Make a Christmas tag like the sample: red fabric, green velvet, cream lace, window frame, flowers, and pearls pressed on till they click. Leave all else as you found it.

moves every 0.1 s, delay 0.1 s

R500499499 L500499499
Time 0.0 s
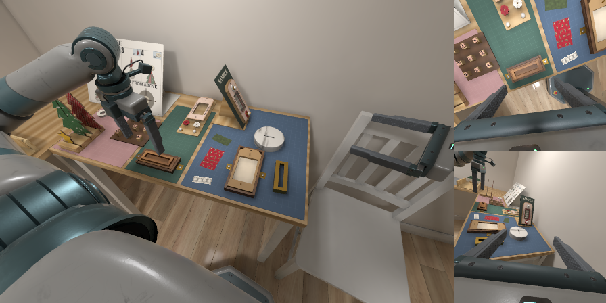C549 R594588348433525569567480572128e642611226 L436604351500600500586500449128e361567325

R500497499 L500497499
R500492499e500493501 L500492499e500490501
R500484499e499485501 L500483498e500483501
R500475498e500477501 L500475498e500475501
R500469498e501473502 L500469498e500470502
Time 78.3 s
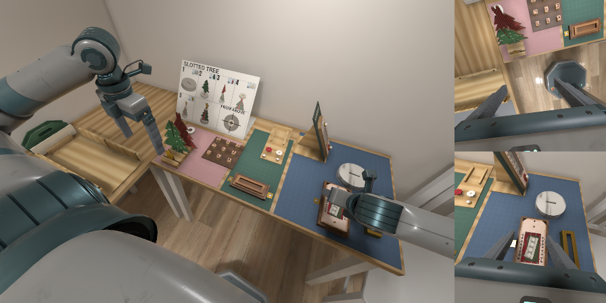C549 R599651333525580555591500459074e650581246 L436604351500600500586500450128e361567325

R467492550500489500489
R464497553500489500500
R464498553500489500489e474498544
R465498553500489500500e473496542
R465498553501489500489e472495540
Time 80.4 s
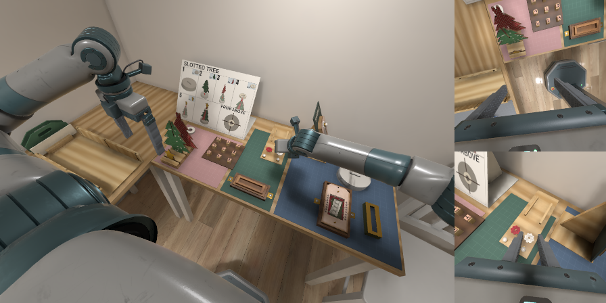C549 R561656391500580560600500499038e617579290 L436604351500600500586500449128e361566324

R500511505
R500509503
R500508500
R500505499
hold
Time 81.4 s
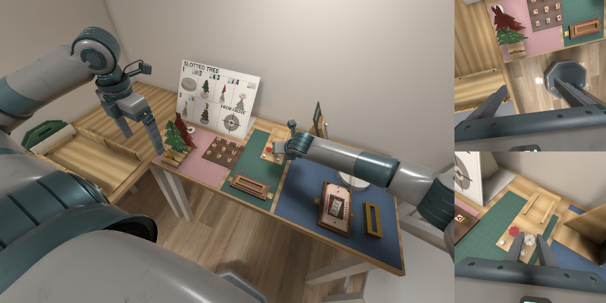C549 R561661394501580560600500497027e613583291 L436604351500600500586500449128e361566324

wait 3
R500494498
R500489498
R501482498
R503477495500501500500
R509471487500502500500e515482495
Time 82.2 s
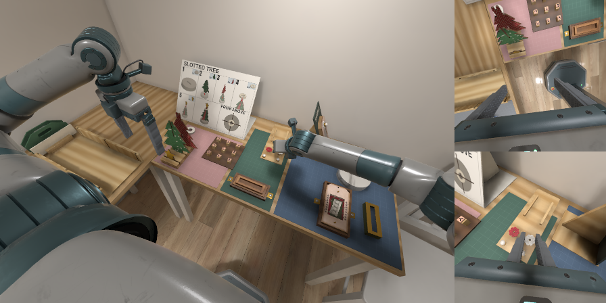C549 R561659394501580560600500497027e614581291 L436604351500600500586500450128e361566324

R518469476500504500500e524480488
R529476463500506500500e533484478
R535487453500508500500e536494470
R540496449500509500500e536501465
R540500447500510500500e535501463
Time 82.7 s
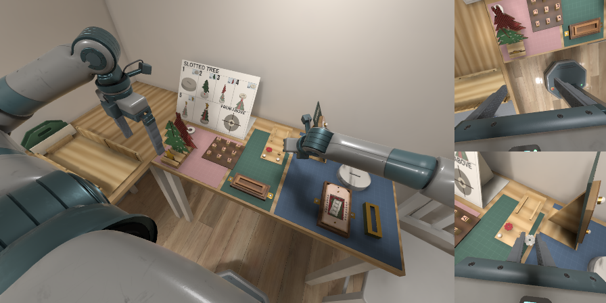C549 R571648380506580560599500489027e629575281 L436604351500600500586500449128e361566324

R540500447500509500500
R540500447499509500500
R541500447499509500500
R541501447499510500500e528502456
R541503447500510500500e526500455
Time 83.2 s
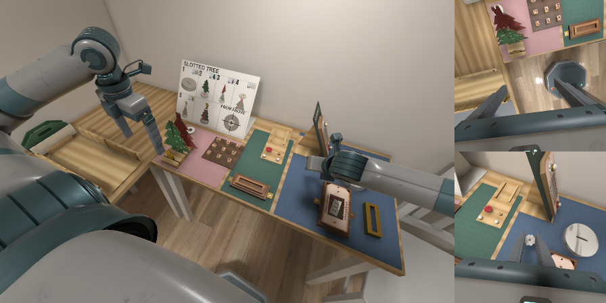C549 R587648360513580558597500477027e641575266 L436604351500600500586500450128e361566324

R539504448500509500500e524500454
R535507454500508500500e520502457
R529511461499507500500e514505465
R518516475e507508478
R509518487e501510490
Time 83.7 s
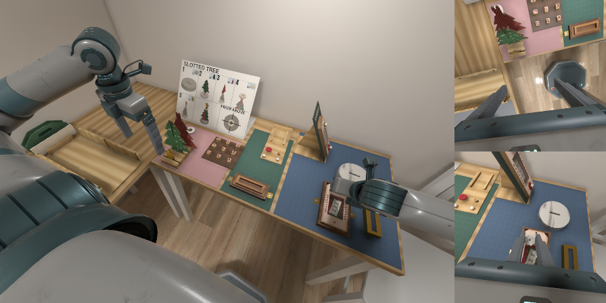C549 R603650339521580556593501464027e651576247 L436604351500600500586500450128e361567325

R503513496e499506498
hold
R500501499
hold
hold
hold
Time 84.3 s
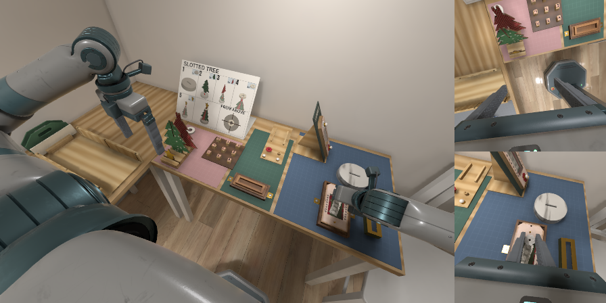C549 R606655336522581555593500463027e652578244 L436604351500600500586500450128e361566324

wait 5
R503500505
R505500511
R507500516
R506500515
R504500510
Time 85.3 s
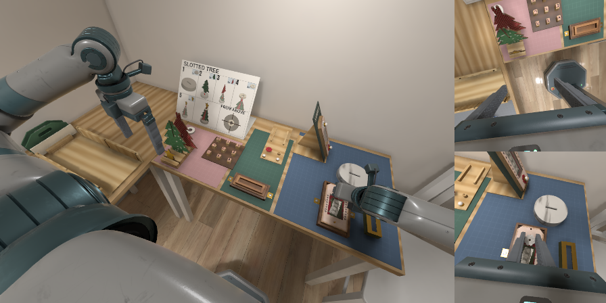C549 R607656340522581555593500463027e651578246 L436604351500600500586500450128e361566324

R502500504501500500500
R501499500
hold
hold
hold
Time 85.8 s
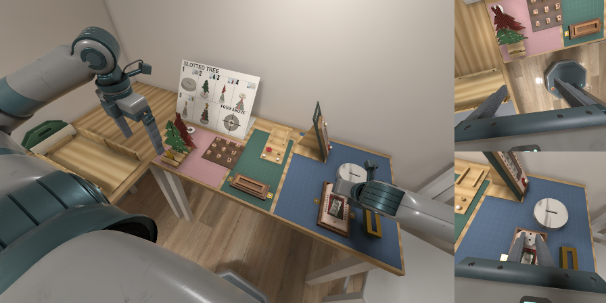C549 R608656343522580556593500463027e651579247 L436604351500600500586500449128e361567324

R500501498
R500503498
R500505498
R501505499
R501505499
R501504499
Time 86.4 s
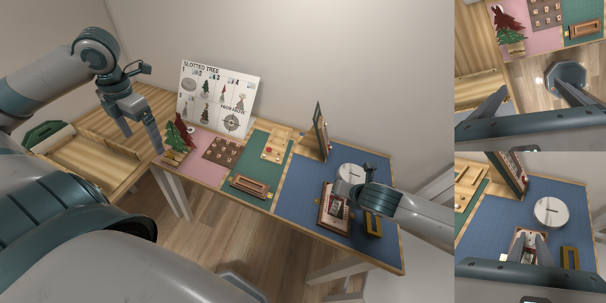C549 R608658342522580555593500463027e650580246 L436604351500600500586500450128e361567324

R500503499
R500499499
hold
hold
hold
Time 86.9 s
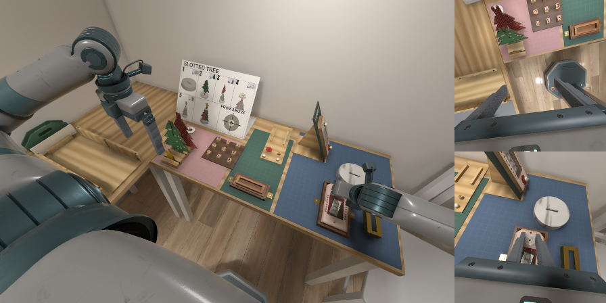C549 R608658342522580555593500463027e650580246 L436604351500600500586500449128e361566324

hold
hold
R500499499500500500511
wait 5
R500495499
R500490499
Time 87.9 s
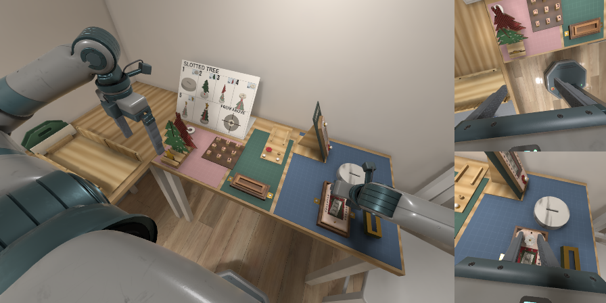C549 R608658342522580555593500463038e650580246 L436604351500600500586500450128e361566324

R499484500
R496480503
R485478513
R473479523500501500500e486492536
R463485532
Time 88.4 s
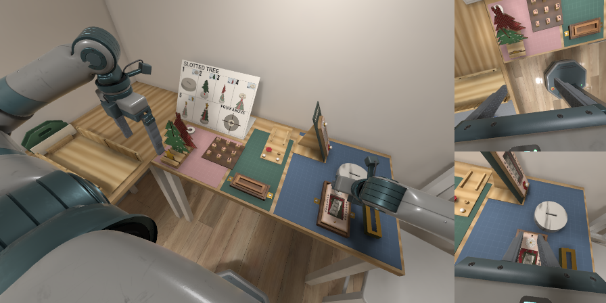C549 R606652344522580555593500463038e650578249 L436604351500600500586500450128e361566325

R458492537499502500500
R455497539
R455498540500502500500e461507552
R455499540500502500500e459504550
R455499540e456504548
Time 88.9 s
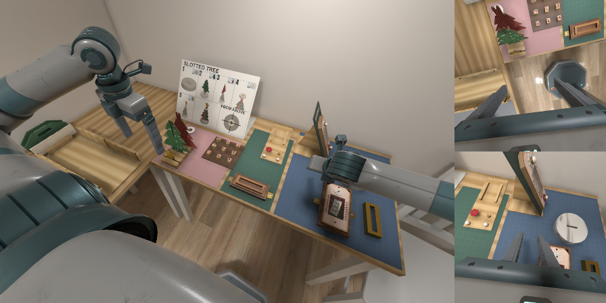C549 R588648360523581554592500460038e637578270 L436604351500600500586500450128e361566324

R454499540500501500500e455504544
R455499539500502501500e453504541
R455498539e451503539
R455498539e449504536
R455499539500501500500e446503534
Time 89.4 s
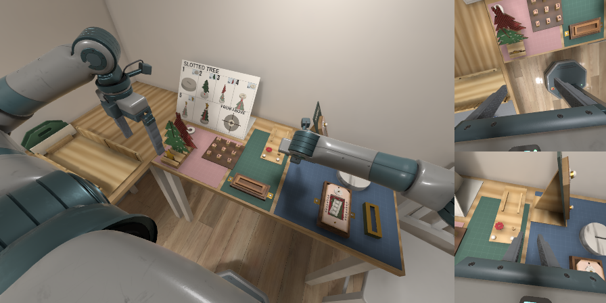C549 R566648380524582552591500458038e613580293 L436604351500600500586500450128e361566324

R457501538e445502531
R464506531501501500500
R473511523501501500500
R485516512
R494517505
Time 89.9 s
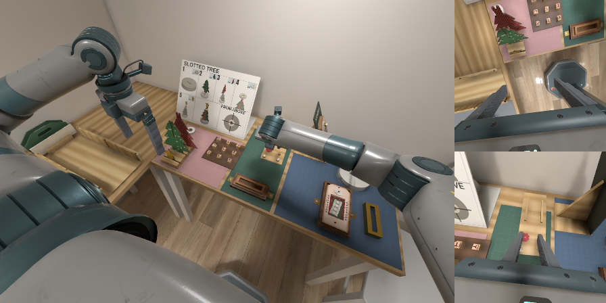C549 R550651395526582552590500456038e593582302 L436604351500600500586500450128e362566324

R499512500
hold
hold
hold
hold
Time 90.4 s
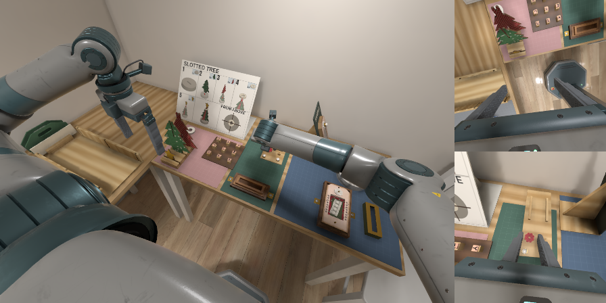C549 R549655396526581552590500456038e592584302 L436604351500600500586500449128e361566324

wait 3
R501498499
hold
hold
R503503502
R504507505500501500500
R504511506
R503511506
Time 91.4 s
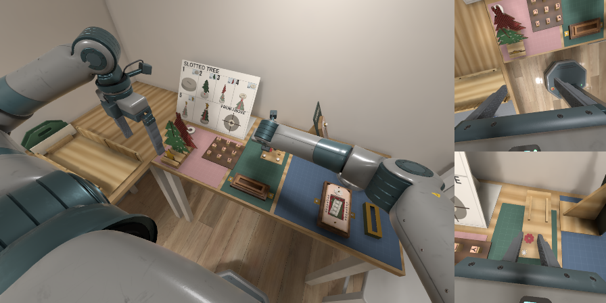C549 R550656397526582552590500456038e592585302 L436604351500600500586500450128e361566324

R503510503
R502508501
R501505499
hold
hold
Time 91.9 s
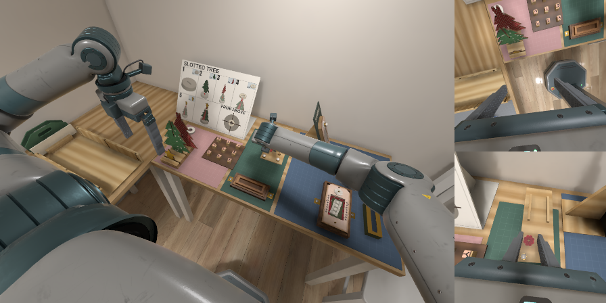C549 R551661399526582552589500455038e590587302 L436604351500600500586500450128e361566324

hold
R500499499500500500486
hold
hold
hold
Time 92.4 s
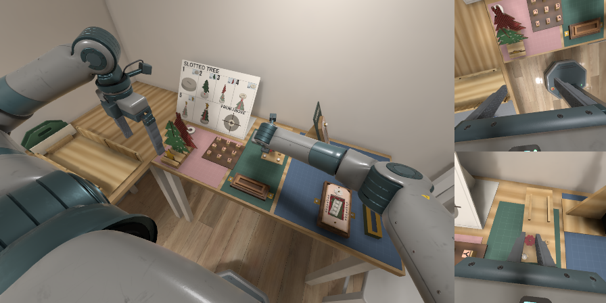C549 R551661399526582552589500455027e589587302 L436604351500600500586500449128e361566324

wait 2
R500494498
R500489498
R501482498
R502478495
R507472486500499500500
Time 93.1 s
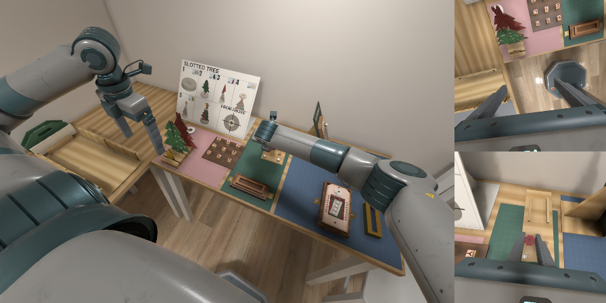C549 R551657398526582552589500455027e591585302 L436604351500600500586500450128e361566324

R512469474500497500500
R519476460500494500500
R524486450500493500500e553492474
R526495445500492500500e554495469
R527499443500492500500e552497466
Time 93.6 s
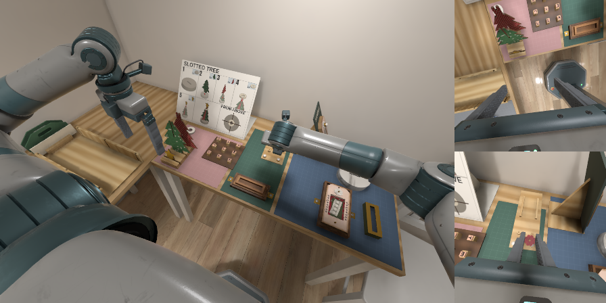C549 R557648384522581554592500462027e606581297 L436604351500600500586500449128e361566324

R526501442499492500500e550498463
R526500442499492500500
R526500442499492500500
R527500442499492500500
R527500442499492500500e541495453
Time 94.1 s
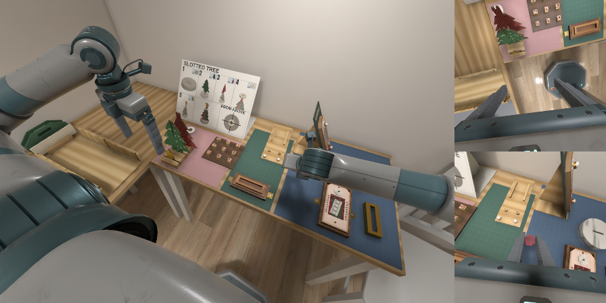C549 R569648360515581556596500473027e628579280 L436603351500600500586500449128e361566324

R527501442499492500500e540493450
R526501442499491500500e538491447
R526501442500491500500e535493443
R526500443500492500500e533492440
R526500443500492500500e530492436
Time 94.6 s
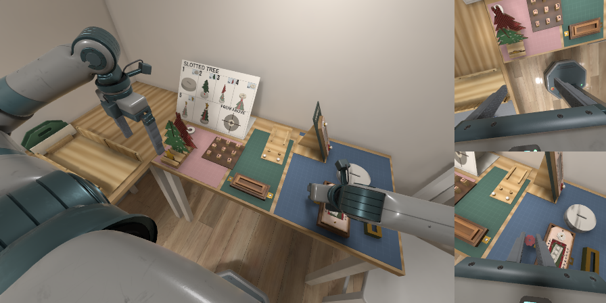C549 R580648335508581558599500486027e646577257 L436604351500600500586500449128e361566324

R526502443499492500500e527490433
R525504444499492500500e523490431
R522508450499493500500e517492437
R518511459500494500500e512494446
R511516474
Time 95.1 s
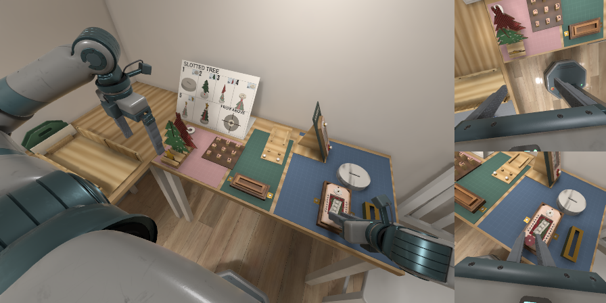C549 R591650311501581558600500498027e657574228 L436604351500600500586500450128e361567325

R505517487
R502513496
hold
hold
hold
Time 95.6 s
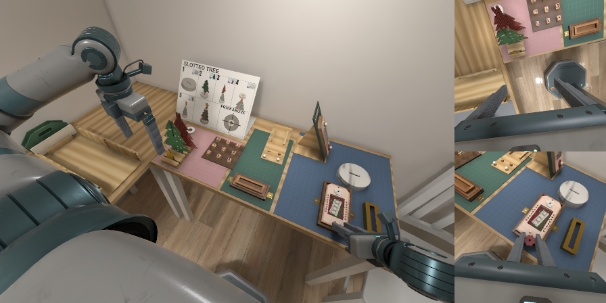C549 R593655307500581558600500500027e658575219 L436604351500600500586500450128e361566325

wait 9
R499500499
hold
hold
hold
R500499506
R500500512
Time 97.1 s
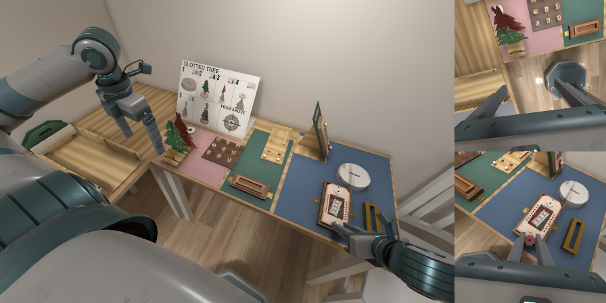C549 R593656307500581558600500500027e658575219 L436604351500600500586500450128e361566325

R500500517
R499500516
R499499511
hold
hold
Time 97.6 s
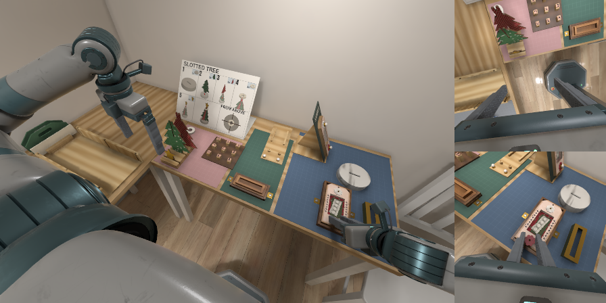C549 R593656313500581558600500500027e657576225 L436604351500600500586500450128e361566325

hold
hold
R500500499
R500502499
R500504499
R500505499
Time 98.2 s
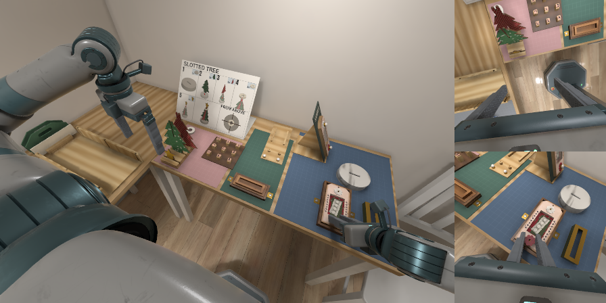C549 R593656313500581558600500500027e657576225 L436604351500600500586500449128e361566325

R500505499
R500505499
R500505498
hold
R500499499
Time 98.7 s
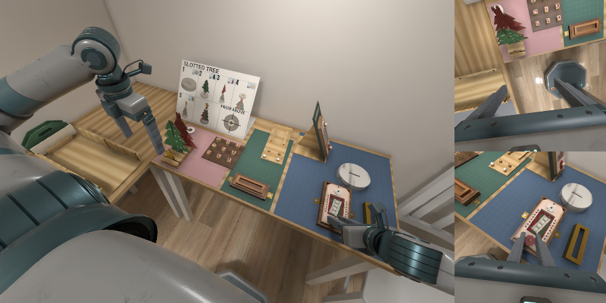C549 R593658313500581558600500500027e657578225 L436604351500600500586500450128e361566325

hold
hold
hold
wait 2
R500499499500500500511
hold
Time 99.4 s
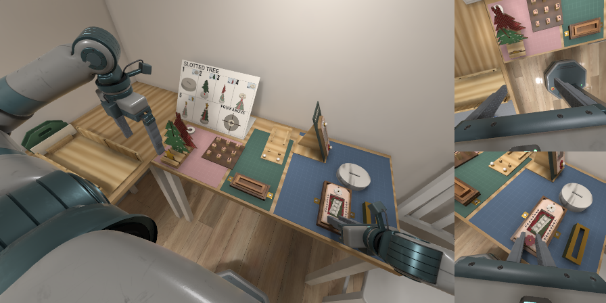C549 R593658313500581558600500500027e657578225 L436604351500600500586500450128e361566325

hold
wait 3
R500495498
R500490499
R499483501
R496479506
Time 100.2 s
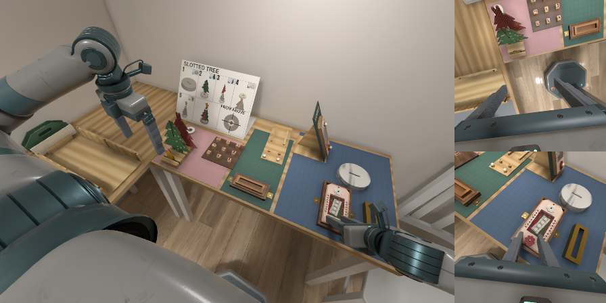C549 R593657313500581558600500500038e657577225 L436604351500600500586500450128e361566325

R486478519500501500500e496492530
R476480534500502500497e490496550
R468487546500503500500e481504565
R464493552501503500500e475507569
R463497553501503500500e470508568
